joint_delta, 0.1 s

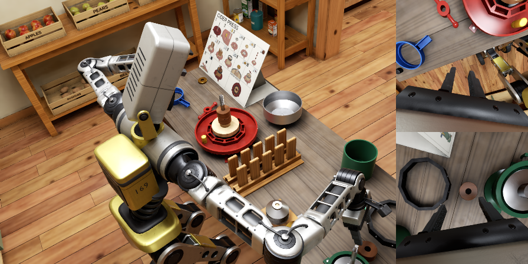R joints 112 90 -119 100 -108 81 82, 374 -549 86, 10 -27 -96, -94 -33 0, 76. L joints 108 88 -98 137 -82 96 7, 281 311 151, 0 0 -100, -68 -73 0, 30. Torso joints 347. Base. Camera -253 -817 1139, 36 63 -69, 78 -61 -16

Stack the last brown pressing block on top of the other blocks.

R488484502487493516590500
